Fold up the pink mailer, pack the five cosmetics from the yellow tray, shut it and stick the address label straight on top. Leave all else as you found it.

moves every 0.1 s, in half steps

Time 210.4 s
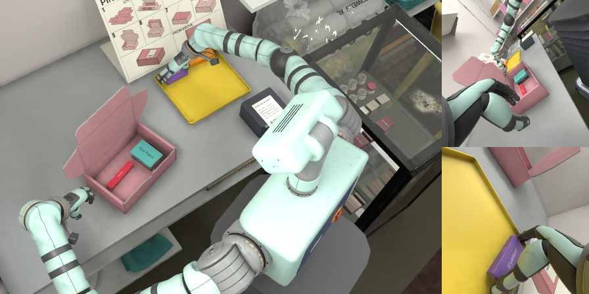C560 R488869524485597521418500442080t513487602i517589604m503592604e571807493 L435832385504600508455509411034t513484604i518437605m504437605e460810305

hold
Rt499504501i501496501m500497501
Rt499506502i500494501m500495501
Rt500504502i500498501
Rt500500501i500501499m500496500
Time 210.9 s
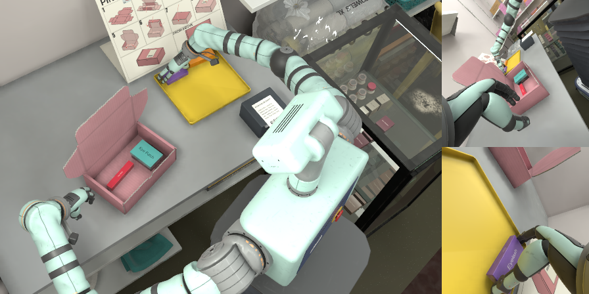C560 R488868524485597521418500442080t512487602i517586605m503588605e571807493 L435832385504600508455509411034t513484604i518437605m504437605e461810305

Rm500494500
Rm500494500
Rm500494500
Rm500499500
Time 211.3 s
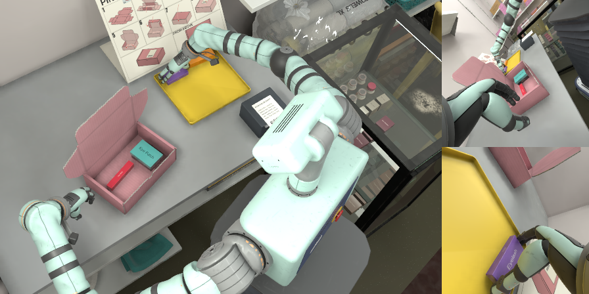C560 R488868525485597521418500442080t513488602i517585605m503583605e571807493 L435832385504600508455509411034t513484604i518437605m504437605e460810305

Rt500508502i500497501m500498500
Rt500516504i500492502m500495501
Rt500522505i500488503m500492501
Rt500520504
Rt500524504i500485501m500488499
hold
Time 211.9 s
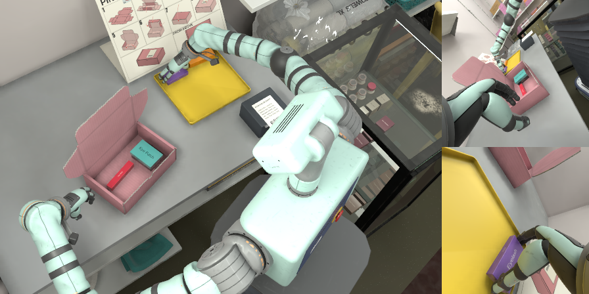C560 R488868524485597521418500443080t512489603i517583606m503582605e571806493 L435832385504600508455509411034t513484604i518437605m504437605e460810305

Ri500487501
R503496499i500490501m500489500
R503484499
R502468494499502502500
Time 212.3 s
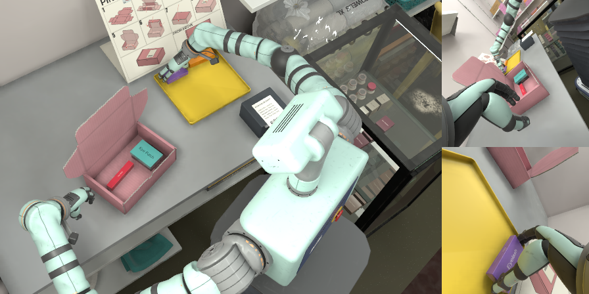C560 R488866524485597521418500443080t513489603i518582606m503582605e572806493 L435832385504600508455509411034t513484604i518437605m504437605e460810305

R501450471500512500500
R502444440500524500500
R503450409500536500500e548442527
R501458387498546499500e529438522
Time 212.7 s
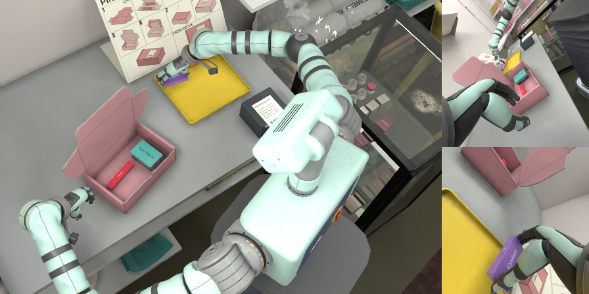C560 R488857513490596525409501458080t513489603i518582606m503582605e582797499 L435832385504600508455509411034t513484604i518437605m504437605e461810305

R501460375496548499500
R500462372497550501500
R499458374497554501500
R498456372497556501500
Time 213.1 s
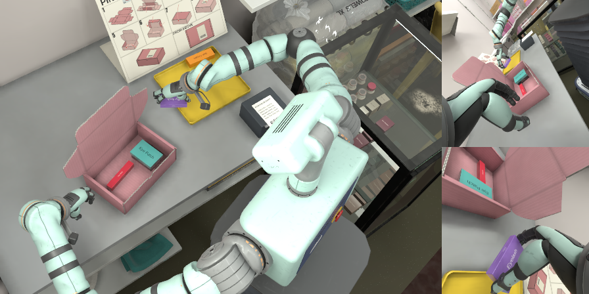C560 R488848482501597526400501501080t513489603i518582606m503582605e580793500 L435832385504600508455509411034t513484604i518437605m504437605e460810305

R488460375500556500500
R475470379500556500500
R453482389500556500500
R431494399501556498500
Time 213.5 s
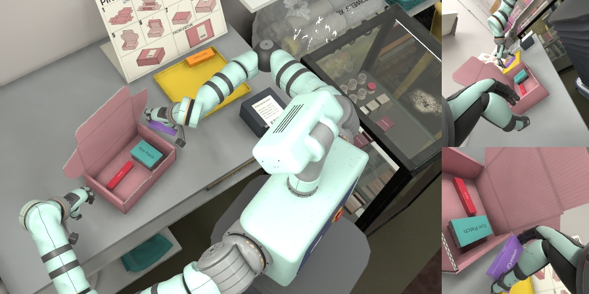C560 R480843457510597524409499542080t513489603i518582606m503582605e556796490 L435832385504600508455509411034t513484604i518437605m504437605e460810305

R429514417501546498500
R444536439500532500500
R467554465498518499500
R490566486
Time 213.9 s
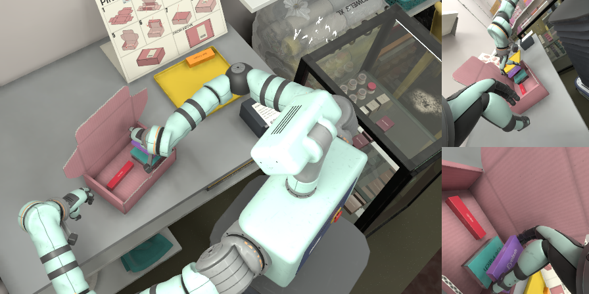C560 R469852445516596521420500560080t513489603i518582606m503582605e538800472 L434833385504600508455509411034t513484604i518437605m504437605e460810305

R499558496
R502536501t501520504i499490501m500490500
R504516501t500509502i500496501m500495500
R503504499t500499500i501500500m500501500
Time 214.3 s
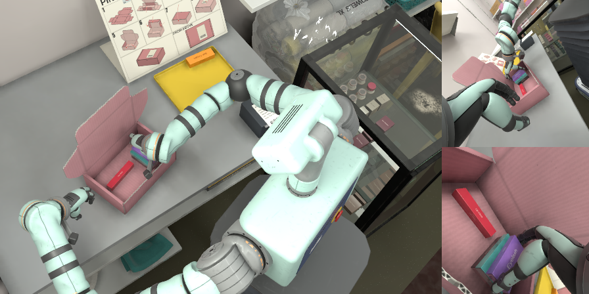C560 R469859445516597521420500560080t513488603i517583606m503582605e538805470 L435832385504600508455509411034t513484604i518437605m504437605e460810305

Ri500501500
Rt500499500i500501500m500502500
Rt501500500i500502500m500502500
Rt501498499i500503499m500504500
Rt501495497i500509497m500510498
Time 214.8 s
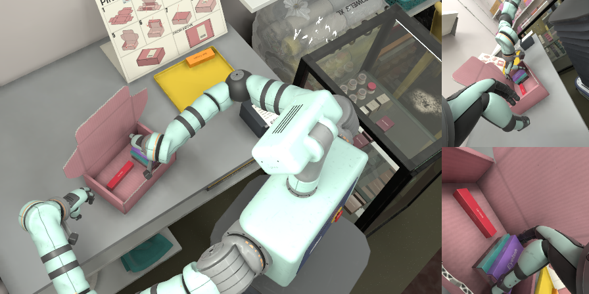C560 R469859445516597521420500560080t513486602i518586605m503585605e538805470 L435832385504600508455509411034t513484604i518437605m504437605e460810305

Rm500508498
Rt500499499
Rt500502501i500501499
Rt501502501
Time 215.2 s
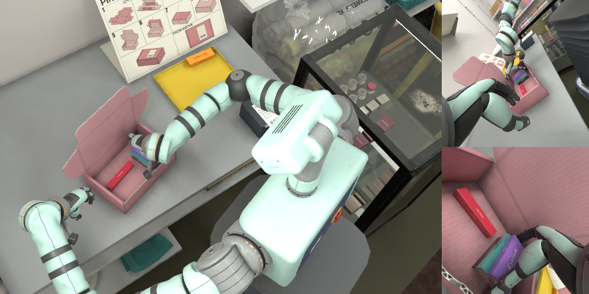C560 R469859445516597521420500560080t513483600i518593602m503593603e538805470 L434832385504600508455509411034t513484604i518437605m504437605e460810305

Rt500502501
Rt499502500
Rt499501500
hold
hold
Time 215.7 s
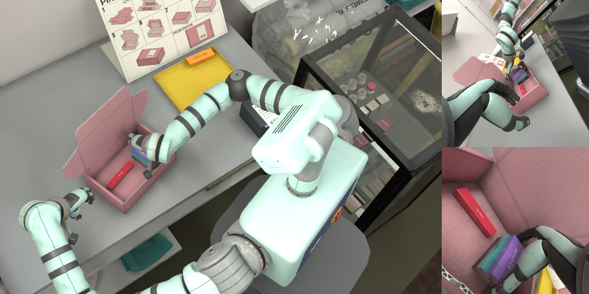C560 R469859445516597521420500560080t513485601i518593602m503593603e538805470 L434832385504600508455509411034t513484604i518437605m504437605e460810305

R504480501e497486503
R508458502e497474510
R520434508500498500500
R537422522500488500500t500497498i500504498m500504498
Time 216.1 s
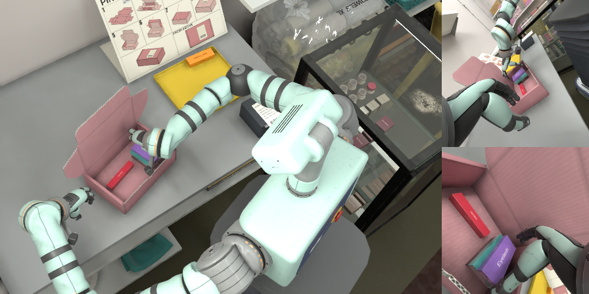C560 R471851446516597521419500559080t513485601i518593602m503593603e539800473 L434833385504600508455509411034t513484604i518437605m504437605e460810305

R558436549500466500500t499494497i500506496m500506496
R575460576500444500500
R580482600500432500500m500503498
R574496619500430500500t501499499
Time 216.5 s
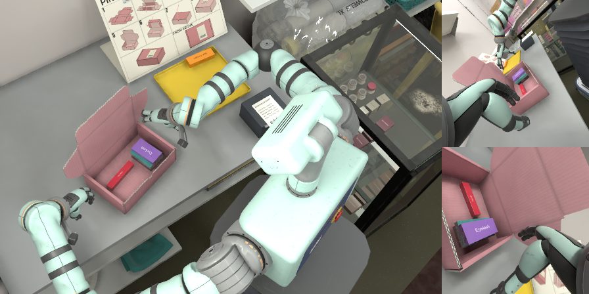C560 R485842461506597525403500525080t512480598i518598598m503599599e562795493 L435832385504600508455509411034t513484604i518437605m504437605e461810305

R560498632500438500500i500501500
R549498639500450500500
R544498643500458500500
R542498647500460500500
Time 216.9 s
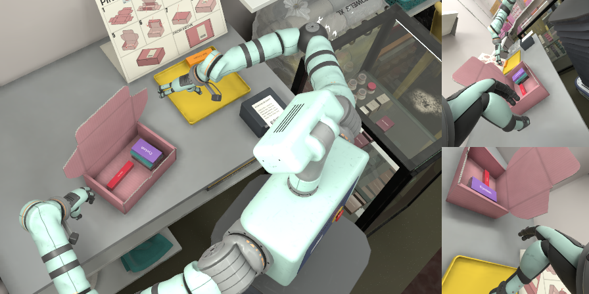C560 R496843491497597525401501485080t513480598i518599598m503599599e590787502 L435832385504600508455509411034t513484604i518437605m504437605e461810305

R542498647500462500500
R540502647501464503500
R540514640501466503500
R538528629502470501500
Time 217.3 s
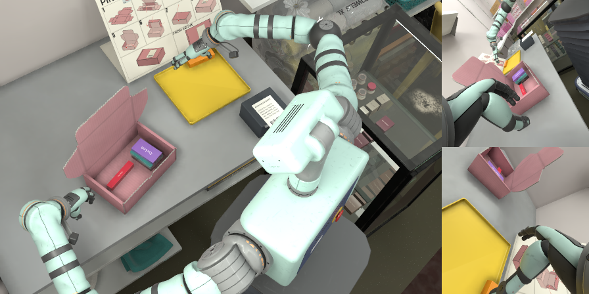C560 R504844523490597523409500458080t513480598i518599598m503599599e597787502 L435832385504600508455509411034t513484604i518437605m504437605e461810305

R532542606502478501500
R524550579502486501500
R515542546
R509530524
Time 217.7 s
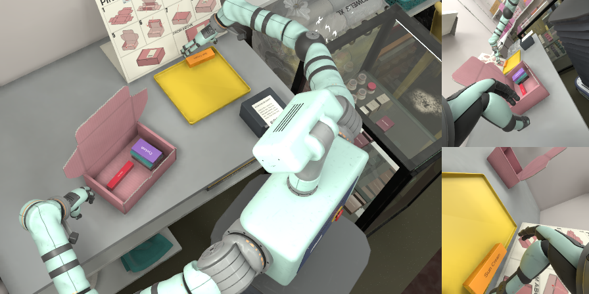C560 R509853541486597521414499448080t513480598i518599598m503599599e588797500 L435832385504600508455509411034t513484604i518437605m504437605e460810305

R506514508
hold
hold
hold
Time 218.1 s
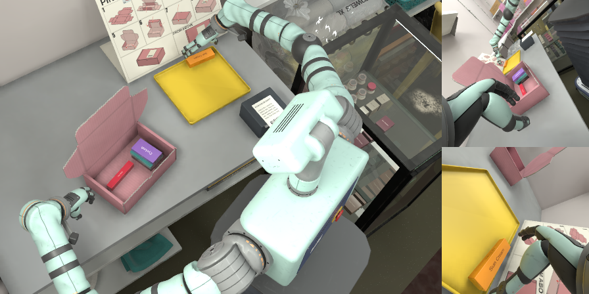C560 R510856543486597522414500448080t513480598i518599598m503599599e586798499 L435832385504600508455509411034t513484604i518437605m504437605e461810305

hold
hold
R499496497
hold
R501496496
